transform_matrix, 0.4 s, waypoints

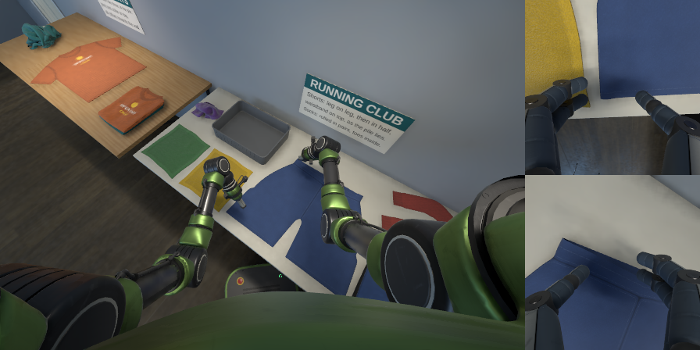R 639 -328 897, 28 -32 -90, -26 -93 25, 58, tips 0 -38 146, 12 37 146, -12 37 146. L 462 74 898, 4 0 -100, -79 -61 -3, 58, tips 0 37 145, 12 -38 147, -12 -38 147. Base. Camera 100 -8 1774, 48 -5 -88, -11 -99 0
right matrix: 0.924 -0.259 0.282 0.639 -0.164 -0.933 -0.321 -0.328 0.346 0.250 -0.904 0.897; gripper: 0.058; thumb: 0.000 -0.038 0.146; index: 0.012 0.037 0.146; middle: -0.012 0.037 0.146
left matrix: 0.609 -0.792 0.042 0.462 -0.793 -0.609 0.000 0.074 0.025 -0.033 -0.999 0.898; gripper: 0.058; thumb: 0.000 0.037 0.145; index: 0.012 -0.038 0.147; middle: -0.012 -0.038 0.147
base: 0.000 0.000 0.000

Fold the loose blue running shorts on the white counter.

right matrix: 0.861 -0.477 0.176 0.666 -0.447 -0.875 -0.186 -0.302 0.243 0.081 -0.967 0.898; gripper: 0.047; thumb: 0.000 -0.030 0.144; index: 0.012 0.032 0.146; middle: -0.012 0.032 0.146
left matrix: 0.678 -0.734 0.023 0.459 -0.735 -0.679 -0.002 0.089 0.017 -0.015 -1.000 0.898; gripper: 0.047; thumb: 0.000 0.035 0.145; index: 0.012 -0.033 0.147; middle: -0.012 -0.033 0.147
